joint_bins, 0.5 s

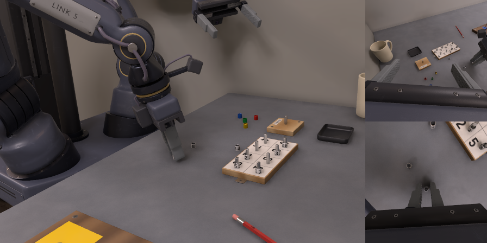R joints -8 23 19 114 -24 44 160, 403 -50 18, 12 23 -97, 88 -47 0, 17. L joints 12 -35 -2 131 34 36 107, 357 239 216, 81 -34 -47, -43 -90 -10, 110. Torso joints 410. Camera 858 -542 318, -62 71 -34, 76 64 -6

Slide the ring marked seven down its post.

126 128 127 128 126 129 130 16 128 128 128 128 128 128 128 255 128
